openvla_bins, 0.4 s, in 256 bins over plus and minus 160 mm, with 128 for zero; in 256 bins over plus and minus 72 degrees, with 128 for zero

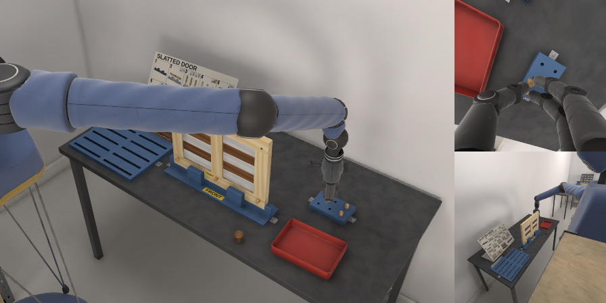R 352 148 1759, 6 73 68, 20 -68 70, 1, tips 0 -13 176, 15 14 179, -15 7 176. Base. Camera 1331, 0 -77 -64

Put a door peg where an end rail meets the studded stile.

89 136 109 145 147 134 0 128 128 128 128 128 128 128 128 128 128 128 128
